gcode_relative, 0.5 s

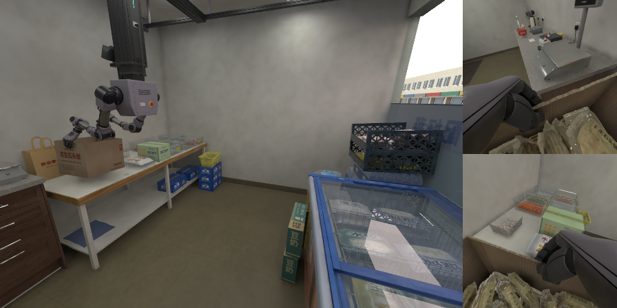R 627 -179 274, 40 13 -91, 0 -99 -14, 0, tips 13 52 120, 22 65 128, 5 66 128, -13 67 123, -32 67 109. L 621 178 271, 40 -11 -91, 0 -99 12, 0, tips 12 -46 122, 21 -59 127, 5 -60 128, -12 -60 123, -30 -58 111. Base. Camera -1210 1207 651, 31 -91 -27, -94 -33 1

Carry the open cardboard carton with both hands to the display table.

T1 G91 G1 X1.9 Y3.1 Z-71.1
T2 G91 G1 X2.2 Y-2.0 Z-71.1
T2 M100 (little) -1.1 -0.6 0.7
